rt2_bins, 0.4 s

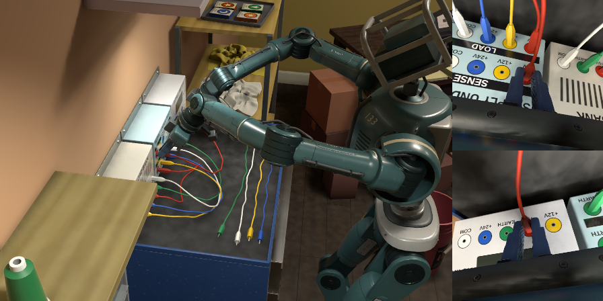R 678 -181 89, 61 -1 -79, 0 100 -2, 13. L 684 72 134, 58 -1 -82, 1 100 0, 13. Base. Camera 320 1377 1082, 11 -81 -57, -99 -15 3

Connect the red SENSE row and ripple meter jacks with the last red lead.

0 123 129 128 129 131 128 255 123 127 129 128 130 128 255 128 128 128
